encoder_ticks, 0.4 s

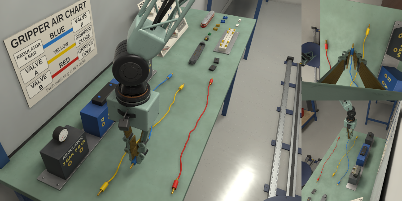R joints 25 45 106 0 30 -64, 719 -321 80, 0 0 -100, 63 -77 -1, 13. Torso joints 227. Base. Camera 916 181 750, -34 -69 -64, -90 44 0
2332,2558,3249,2051,2389,1315,13,227,0,0,2048

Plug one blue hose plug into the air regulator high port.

2334,2571,3209,2051,2409,1515,0,227,0,0,2048
